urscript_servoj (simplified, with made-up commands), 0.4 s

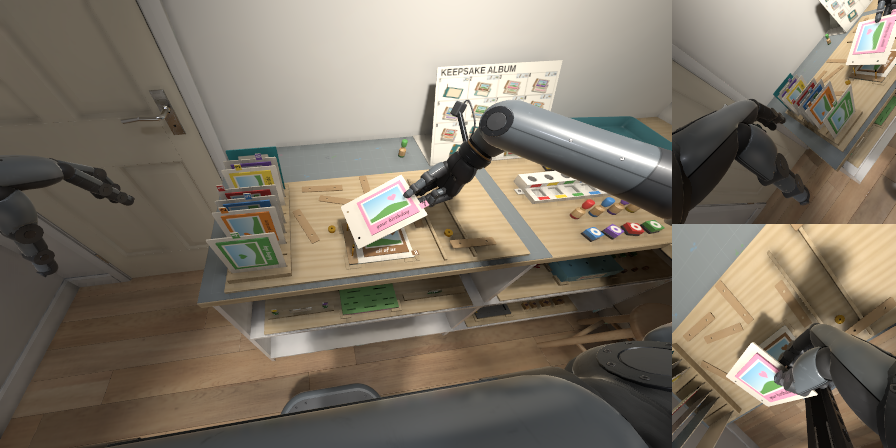R joints 32 86 -32 114 112 -72 109, 506 -237 159, -12 90 -42, 19 -40 -90, 0, tips 17 40 123, 24 56 124, 6 55 124, -14 43 56. L joints 67 146 -64 136 -48 46 164, 372 294 307, 0 1 -100, -94 34 0, 96, tips 17 13 122, 29 -106 123, 6 -107 125, -18 -107 121. Torso joints 676. Base. Head -8 52. Camera 124 -10 574, 61 -9 -79, -14 -99 0
right: servoj([0.5647, 1.4967, -0.5654, 1.9931, 1.9492, -1.2591, 1.8957])
right: rq_move(255)
right: set_thumb([0.017, 0.040, 0.123])
right: set_index([0.024, 0.056, 0.124])
right: set_middle([0.006, 0.055, 0.124])
right: set_ring([-0.014, 0.043, 0.056])
left: servoj([1.1669, 2.5436, -1.1209, 2.3797, -0.8438, 0.8021, 2.8568])
left: rq_move(0)
left: set_thumb([0.017, 0.013, 0.122])
left: set_index([0.029, -0.106, 0.123])
left: set_middle([0.006, -0.107, 0.125])
left: set_ring([-0.018, -0.107, 0.121])
set_torso([0.676])
set_base([0.000, 0.000, 0.0000])
set_head([-0.1386, 0.9060])

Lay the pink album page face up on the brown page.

right: servoj([0.4332, 1.5216, -0.5549, 1.9188, 2.0953, -1.1909, 1.8937])
right: set_thumb([0.022, 0.065, 0.112])
right: set_index([0.023, 0.043, 0.119])
right: set_middle([0.006, 0.042, 0.117])
right: set_ring([-0.013, 0.043, 0.056])
left: servoj([1.1668, 2.5436, -1.1217, 2.3792, -0.8441, 0.8018, 2.8559])
set_base([0.000, 0.000, -0.0003])
